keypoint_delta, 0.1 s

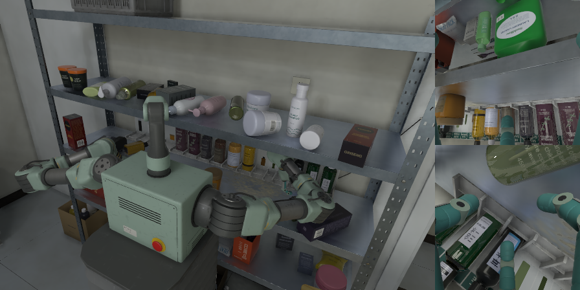R 410 697 1028, 54 82 20, -74 35 57, 68, tips 0 -42 147, 37 21 147, -36 20 147. L -363 740 1096, 43 85 30, -85 27 45, 142, tips 0 82 147, 71 -41 147, -71 -41 147. Base. Camera 1766, 2 44 90, 100 -5 0

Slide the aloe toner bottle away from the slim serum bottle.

R481505494479519457493508490t500499500i500500500m500500500 L500500500500500500500500500 B500500500
